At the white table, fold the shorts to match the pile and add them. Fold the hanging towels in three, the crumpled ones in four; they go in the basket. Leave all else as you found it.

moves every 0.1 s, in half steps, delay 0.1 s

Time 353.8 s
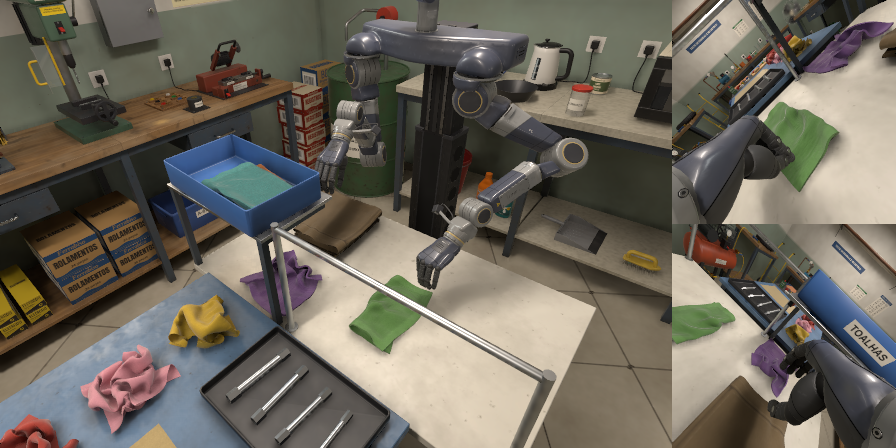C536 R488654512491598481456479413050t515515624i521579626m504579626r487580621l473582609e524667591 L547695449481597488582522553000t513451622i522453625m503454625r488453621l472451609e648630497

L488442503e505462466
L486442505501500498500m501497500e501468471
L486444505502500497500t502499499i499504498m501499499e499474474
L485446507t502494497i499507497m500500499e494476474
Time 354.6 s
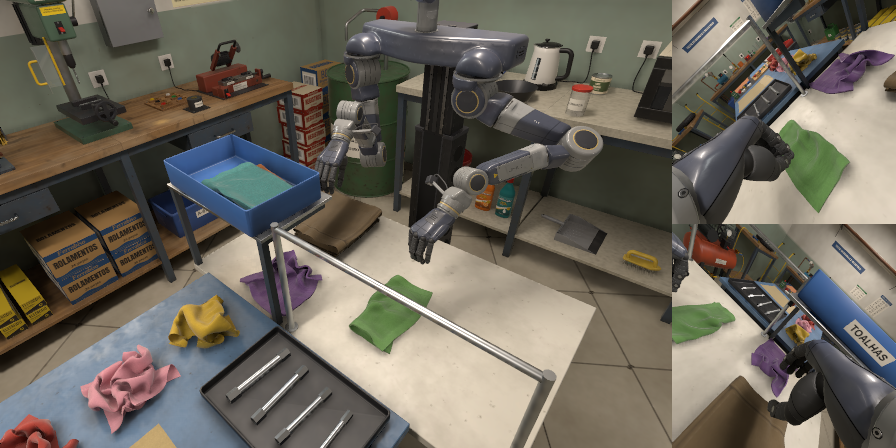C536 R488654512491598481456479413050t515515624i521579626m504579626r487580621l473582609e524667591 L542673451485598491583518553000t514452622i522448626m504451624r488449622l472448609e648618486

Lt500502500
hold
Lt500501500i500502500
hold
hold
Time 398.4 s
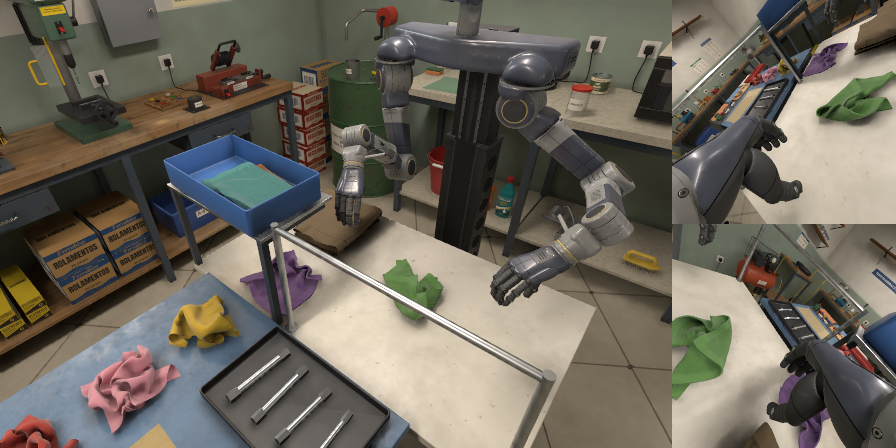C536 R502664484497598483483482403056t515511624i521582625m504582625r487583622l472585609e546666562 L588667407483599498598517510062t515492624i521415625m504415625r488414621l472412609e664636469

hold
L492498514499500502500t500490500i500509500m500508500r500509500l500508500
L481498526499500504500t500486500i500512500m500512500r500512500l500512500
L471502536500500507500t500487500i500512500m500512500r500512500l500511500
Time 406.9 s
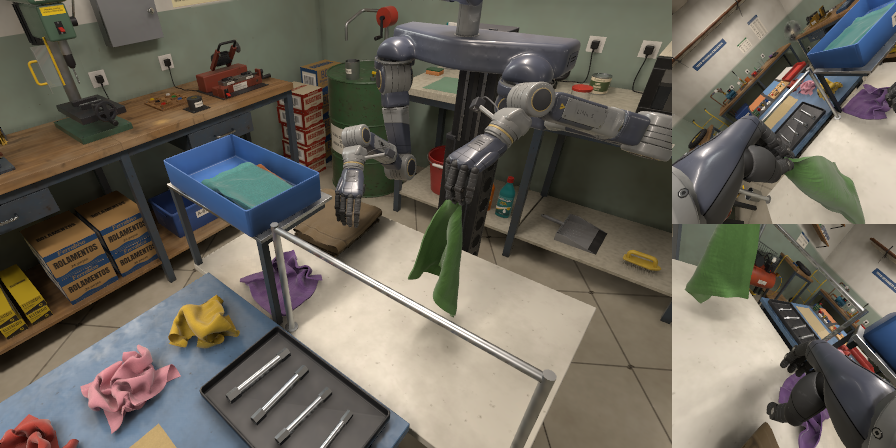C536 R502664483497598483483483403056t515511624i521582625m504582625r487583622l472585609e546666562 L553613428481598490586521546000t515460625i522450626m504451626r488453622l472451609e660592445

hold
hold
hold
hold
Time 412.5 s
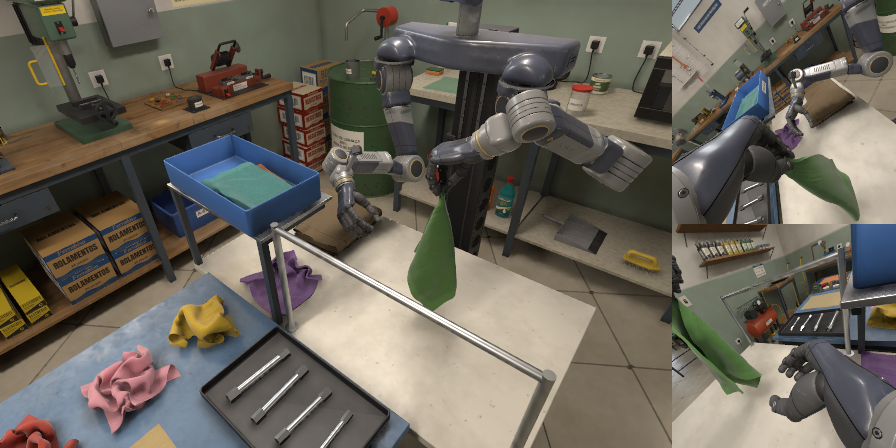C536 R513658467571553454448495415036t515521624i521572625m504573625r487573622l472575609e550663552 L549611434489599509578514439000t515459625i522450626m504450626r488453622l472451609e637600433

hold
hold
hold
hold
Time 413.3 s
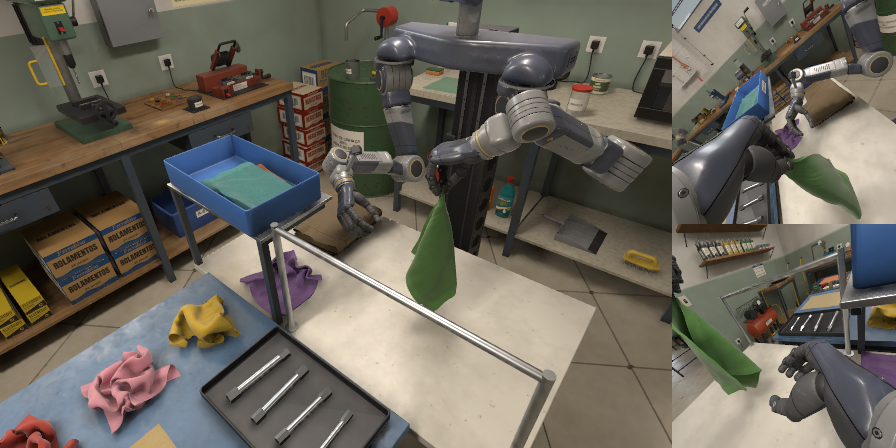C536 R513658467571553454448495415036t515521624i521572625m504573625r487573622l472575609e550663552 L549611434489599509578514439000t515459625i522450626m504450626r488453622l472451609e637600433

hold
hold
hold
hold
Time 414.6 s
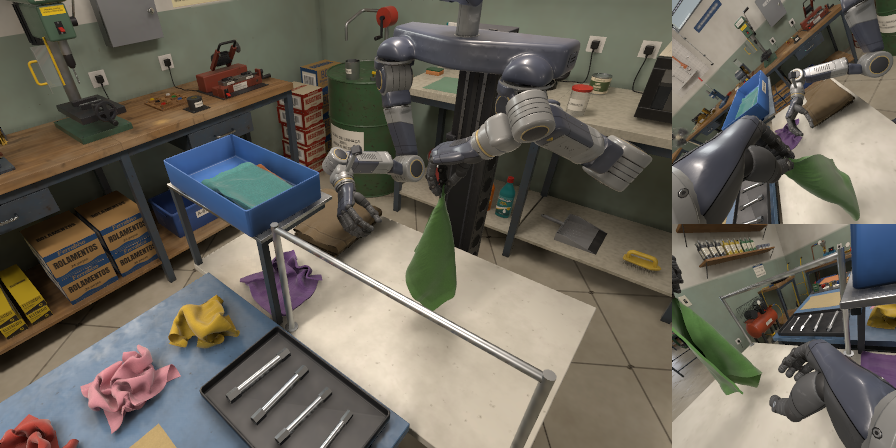C536 R513658467571553454448495415036t515521624i521572625m504573625r487573622l472575609e550663552 L549611434489599509578514439000t515459625i522450626m504450626r488453622l472451609e637600433

R530510490494508488500t500503500i500497500m500497500
R537510487493510485500t501510498i500495499m500497499
R540512482493510485500t499497501i500500501m500499501
R542514479493510485500t500507499i500496500m500498500
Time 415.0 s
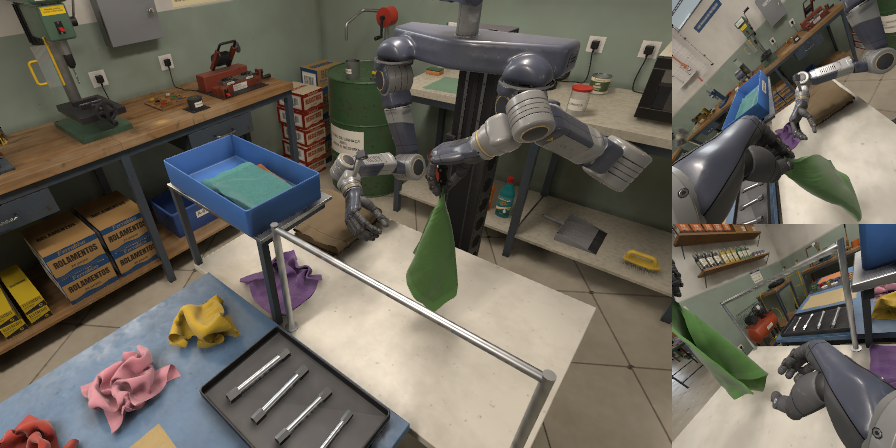C536 R519660463573545448443497418027t516527623i521568625m504570625r487570622l472572609e552665559 L549611434489599509578514439000t515459625i522450626m504450626r488453622l472451609e637600433

R542516479494508488500t499495501i500502500m500500501e506506539
R542516479494506491500i500502500e507502527
R542514476496504492500m500501500
R542516473
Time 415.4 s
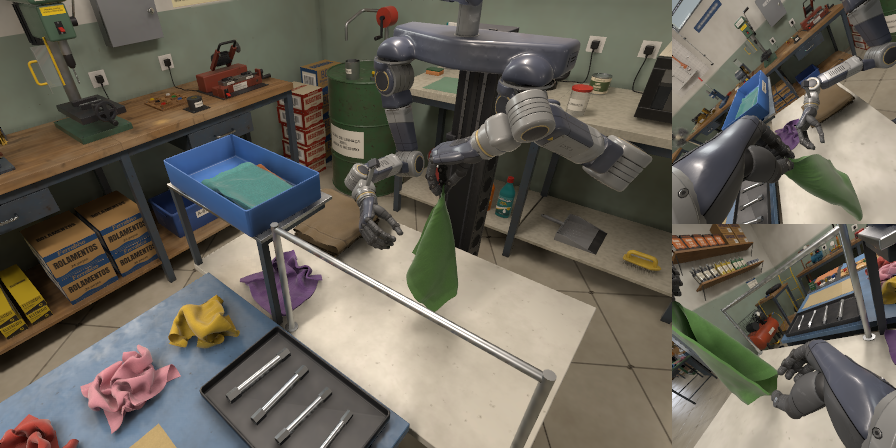C536 R528663458573536442438498421027t515527624i521568625m504569626r487570622l472572609e554666568 L549611434489599509578514439000t515459625i522450626m504450626r488453622l472451609e637600433

R542514473
R540516472
R536514474
R534514477
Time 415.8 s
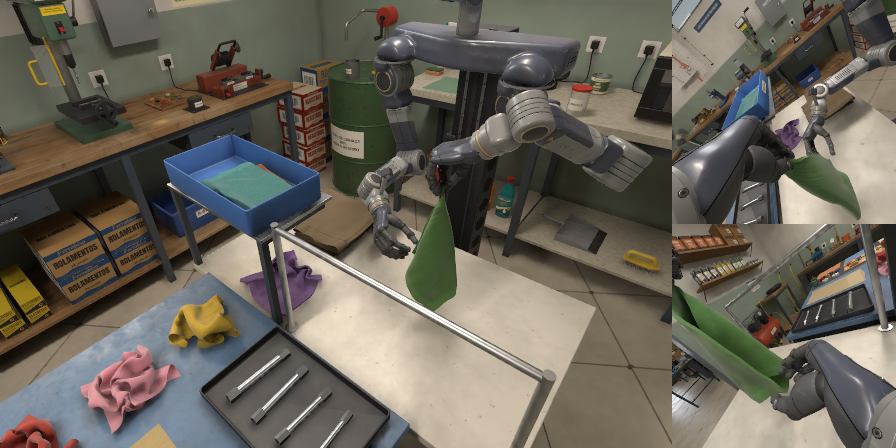C536 R537667451573534441438499422030t515525624i521569625m504569625r487570622l472572609e556666568 L549611434489599509578514439000t515459625i522450626m504450626r488453622l472451609e637600433

R527512483
R519508487
hold
R502500501
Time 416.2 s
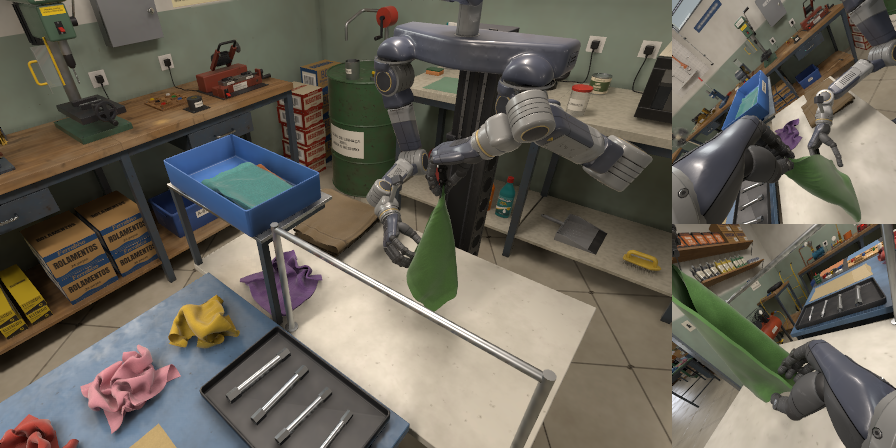C536 R543669446573534441438499422030t515525624i521569625m504569625r487570622l472572609e558665566 L549611434489599509578514439000t515459625i522450626m504450626r488453622l472451609e637600433

hold
hold
hold
hold
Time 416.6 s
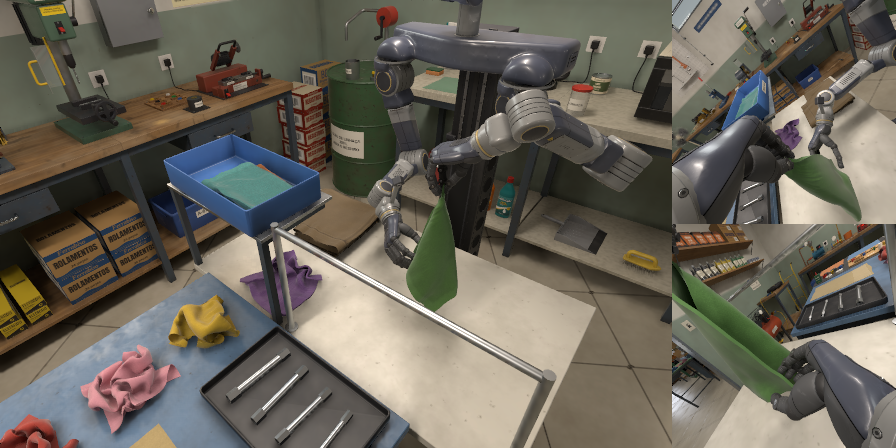C536 R543670446573534441438499422030t515525624i521569625m504569625r487570622l472572609e558665566 L549611434489599509578514439000t515459625i522450626m504450626r488453622l472451609e637600433

hold
hold
hold
hold
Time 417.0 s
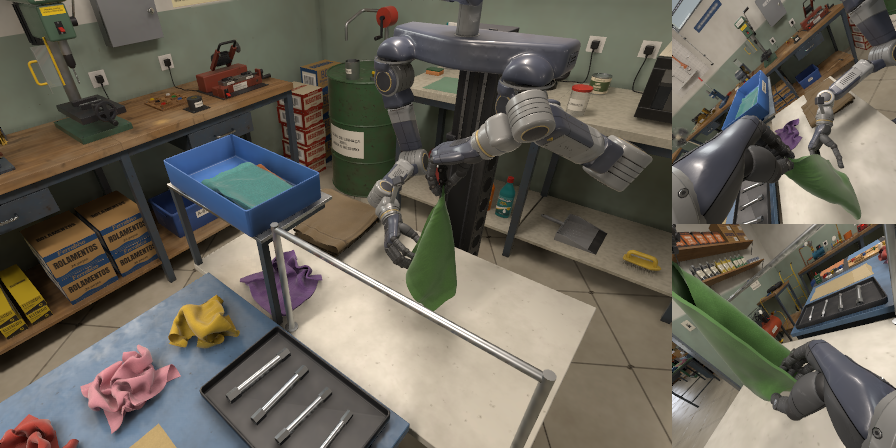C536 R543670446573534441438499422030t515525624i521569625m504569625r487570622l472572609e558665566 L549611434489599509578514439000t515459625i522450626m504450626r488453622l472451609e637600433

hold
hold
hold
hold
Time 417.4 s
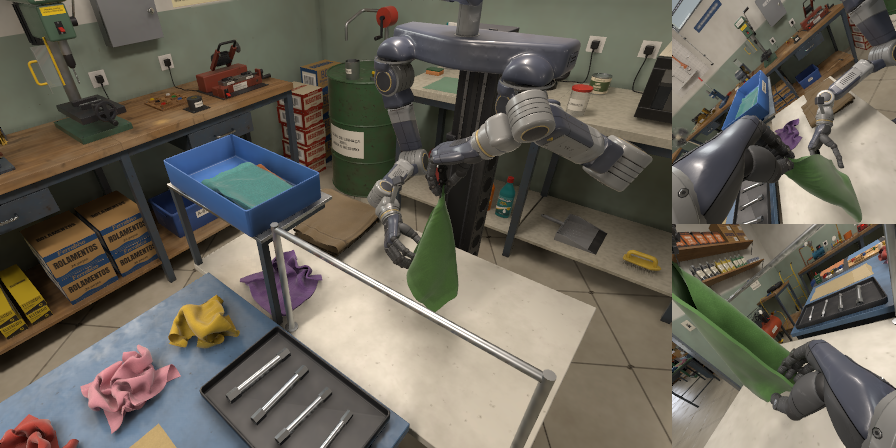C536 R543670446573534441438499422030t515525624i521569625m504569625r487570622l472572609e558665566 L549611434489599509578514439000t515459625i522450626m504450626r488453622l472451609e637600433

R500492503t500505500i500495500m500495500r500494500l500495500
R500488503
Ri500495500m500495500r500494500l500495500
R500496503t500504500i500495500m500495500r500494500l500494500
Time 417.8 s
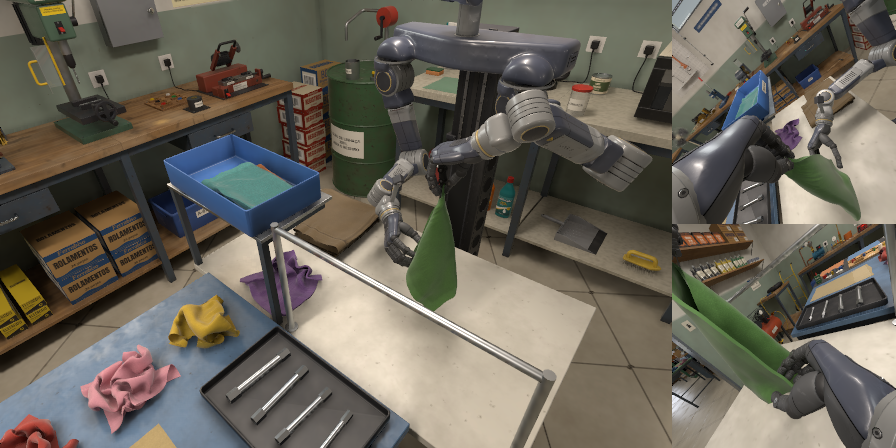C536 R543668446573534441438499422023t515528624i521566625m504566625r487566622l472568610e558665565 L549611434489599509578514439000t515459625i522450626m504450626r488453622l472451609e637600433

Ri500495500m500495500r500494500l500494500
Rt500503500i500495500m500495500r500494500l500494500
Rt500504500i500495500m500495500r500494500l500494500
Rt500504500i500495500m500495500r500494500l500494500
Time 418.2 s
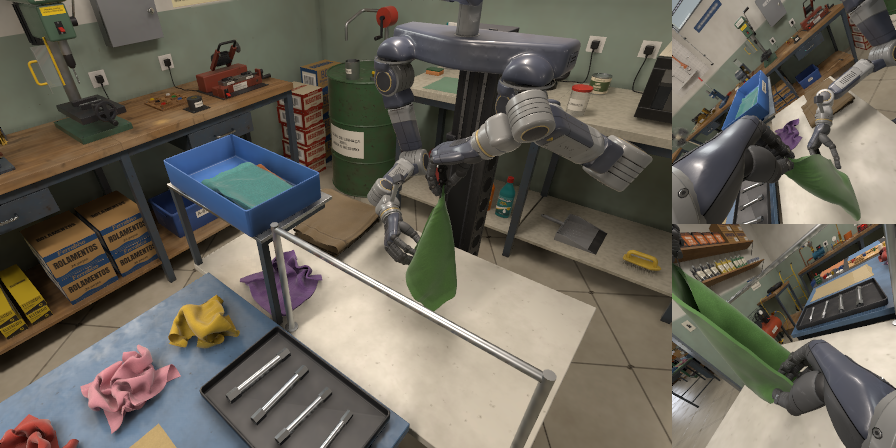C536 R543668446573534441438499422013t515532624i521560625m504560625r487558622l472561610e558665565 L549611434489599509578514439000t515459625i522450626m504450626r488453622l472451609e637600433

Rt500504500i500495500m500495500r500494499l501494500
Rt500504500i500494500m500495500r500494499l501494500
Rt500504500i500494500m500495500r500494500l500494500
Rt500505500i500493499m500495500
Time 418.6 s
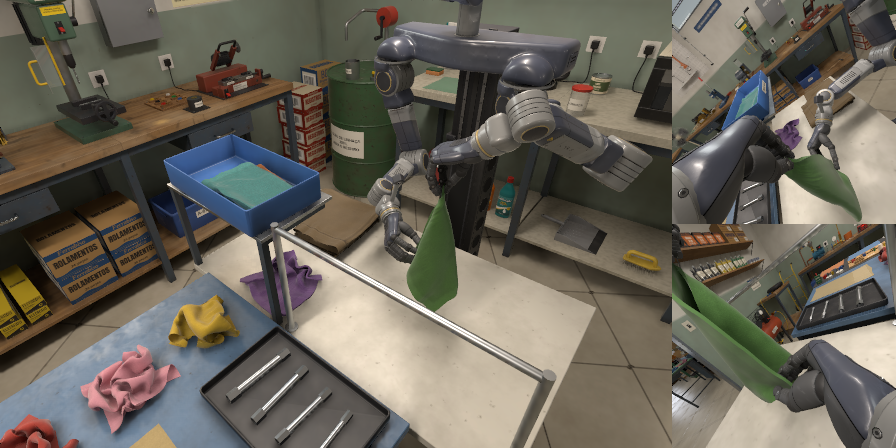C536 R543668446573534441438499422003t515536624i521554626m504554626r487551621l473553610e558665565 L549611434489599509578514439000t515459625i522450626m504450626r488453622l472451609e637600433

Rt500506500m500494500
Rt500503499i500496498m500499499
Rt502519493i498487495m500495497
Rt504534485i497479491m501491495
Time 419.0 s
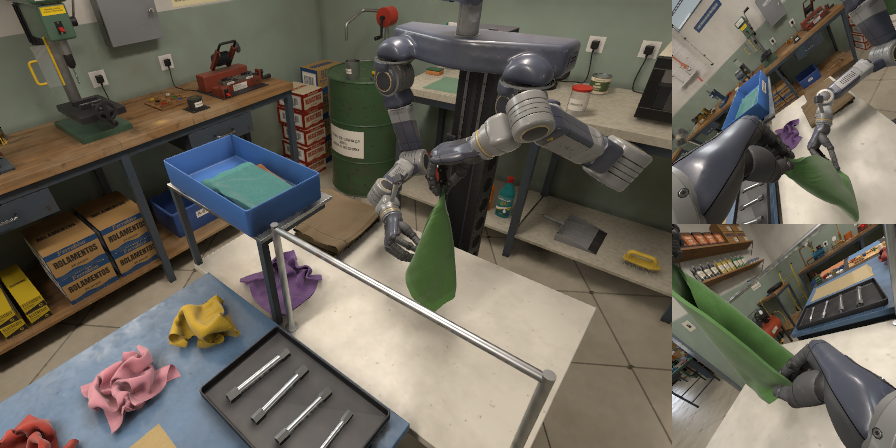C536 R543668446573534441438499422000t515536626i522552626m504550626r487547622l472549610e558665565 L549611434489599509578514439000t515459625i522450626m504450626r488453622l472451609e637600433

Rt506543476i496474487m501488493
hold
hold
hold
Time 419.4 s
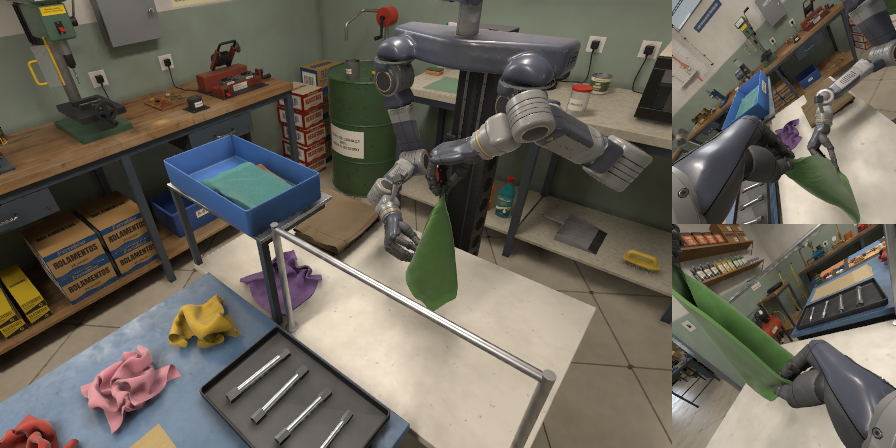C536 R543668446573534441438499422000t516539625i522550626m506549625r487547622l472549610e558665565 L549611434489599509578514439000t515459625i522450626m504450626r488453622l472451609e637600433

R496496509500502503500m499488493 L503500502501496498500
R491494516504502505500 L506502502502490497500
R486492522506502509500 L509504501505482496500
R484490525508504513500e501500506 L512506501508478496500
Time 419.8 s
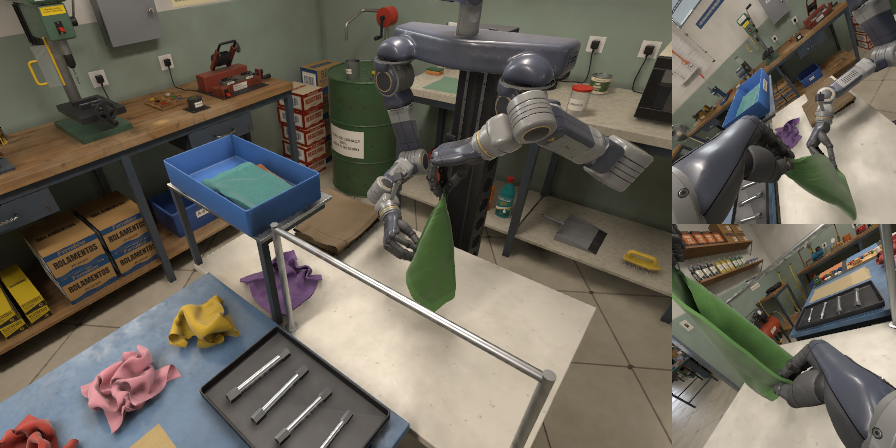C536 R542668447572536441437499422000t516539625i522550626m505549625r487547622l472549610e558665566 L550612434490599509581514442000t515459625i522450626m504450626r488453622l472451609e638601433

R482486529509504514500 L513510499509474494500
R482484529509502514500 L514510498509472494500
R479486529511502515500 L514512501508472496500e531504515
R482484529511504515500 L514512501510472497500e534506517
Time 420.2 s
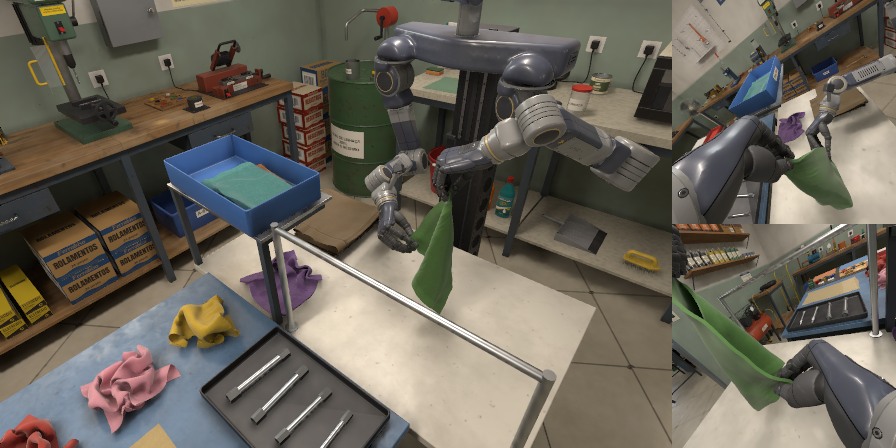C536 R538665453566548442436497424000t516540625i522550626m505549625r487547622l472549610e557665569 L553614434492599514591514460000t515460625i522450626m504450626r488453622l472451609e643602436

R484484528511504515500 L514512501511472498500e532508518
R486484527511502515500 L514514501511474498500
R488482523511502515500 L514514501510474497500
R488482523510504517500 L516514502510472497500
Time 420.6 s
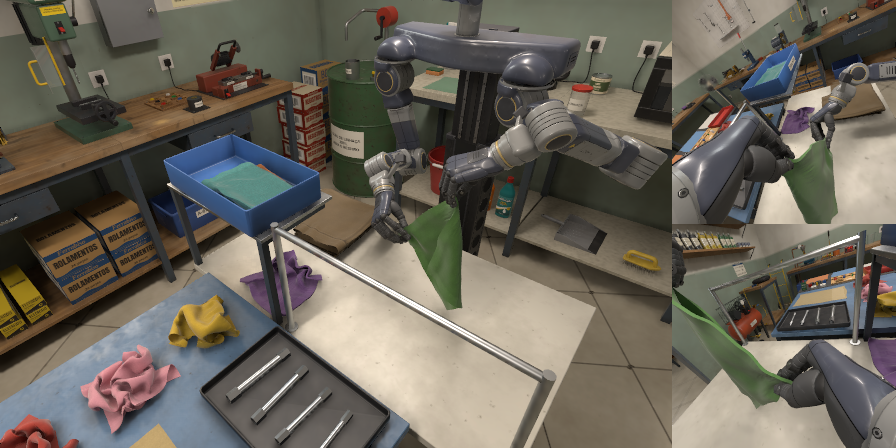C536 R534663458559560445434496425000t516540625i522550626m505549625r487547622l472549610e557665569 L556617433490597520597514481000t515459625i522450626m504450626r488453622l472451609e650604440

R491480523510502517500 L516514502510472500500
R492480521511502515500 L515514503510472500500
R493480520511502515500 L515516503510474500500
R495480516510502517500 L515518503509474501500e532510528
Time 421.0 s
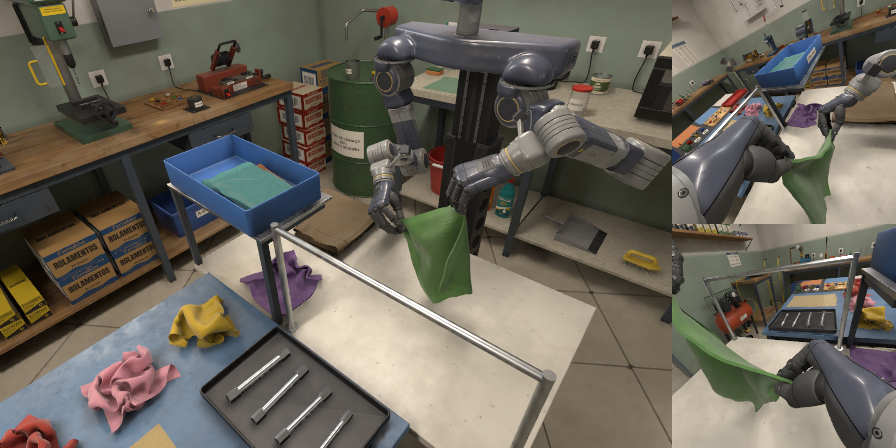C536 R532659463549571450433494426000t516540624i522551626m505549625r487547622l472549610e559665567 L559621433486596525599514503000t515459625i522450626m504451626r488453622l472451609e657607445

R495478516510502517500 L516518505509472501500e532512531
R497476518511502515500 L516518505510472503500e531514532
R497476518511502515500 L516518505510474503500e528518533
R498476516510502517500t505540477 L518520506509474504500
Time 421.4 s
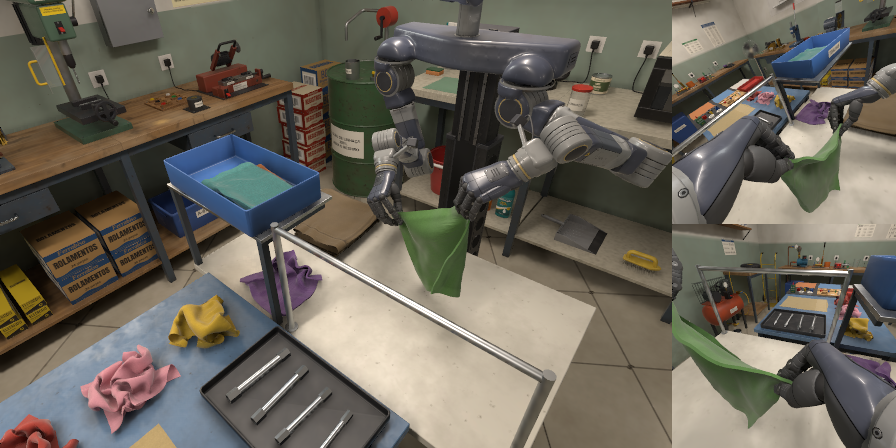C536 R530655467539580455433492427000t516540624i522551626m505549625r487547622l472549610e562663562 L562625433479593529596514524000t515459625i522450626m504451626r488453622l472451609e664610451

R498476516510502517500 L517522507511474505500
R498474516511502515500 L517522507511474505500
R499472514513502517500 L518524506511474505500t506459477
R501472513512502518500 L518524506513474507500
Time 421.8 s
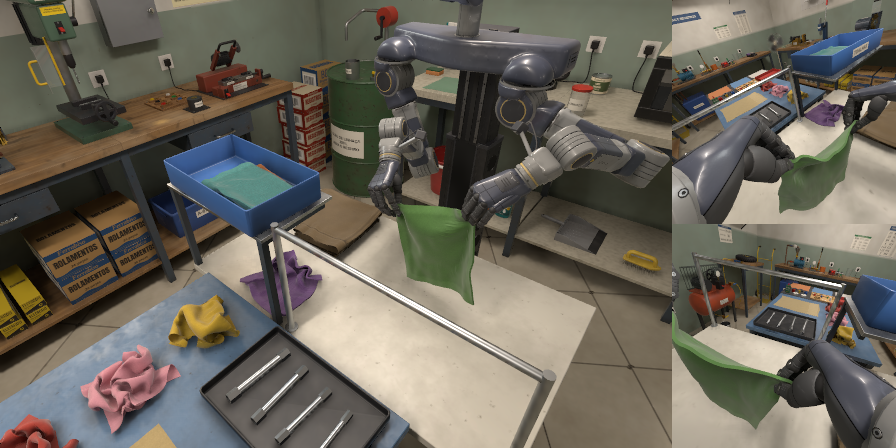C536 R530650470528588462433490427000t516540624i522551626m505549625r487547622l472549610e565660557 L566630434470590532589514544000t515459624i522450626m504451626r488453622l472451609e670616460

R501472513510502517500 L519526508511474508500
R502472514511502515500 L517526510511474508500
R505476511509500514500 L514520508510478507500
R503482507507500510500 L510514507505484506500e486554539
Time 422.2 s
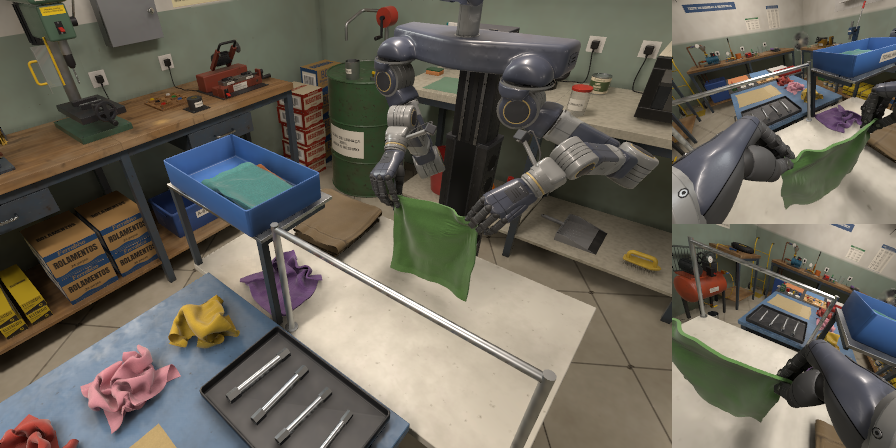C536 R529644472516594469433488427000t516541624i522551626m505549625r487547622l472549610e568657551 L569635435458585533577514562000t515459625i522450626m504451626r488453622l472451609e674624472

R501484506506500509500 L507512507504488505500e443612541
R501484506506500509500 L508512506505488504500e418626542
R503486507505502506500 L508514506505486504500e419600540
R504490505504502505500 L506510505503490502500e448556527
